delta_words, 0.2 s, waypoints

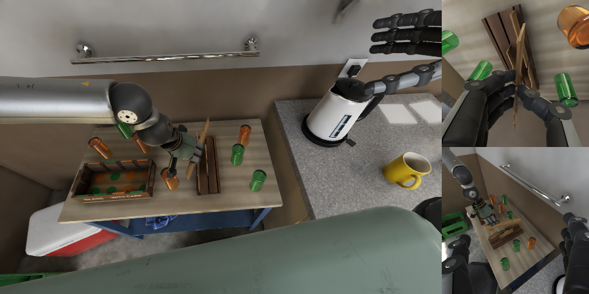R 263 164 285, -79 44 43, 45 -7 89, 126, tips 0 -75 145, 23 74 147, 0 74 147, -23 74 147. L -95 524 320, 22 93 29, -95 14 29, 0, tips 0 9 144, 23 -5 146, 0 -5 147, -23 -5 146. Base. Camera 708, 0 83 55, 100 0 0

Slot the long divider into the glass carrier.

R right 0 tipaway 0t500500500i500500500m500500500r500500500 L left 46 up 14 near 4 tipnear 1 cw 9t500477486i500514493m500514494r500513493 B500500500
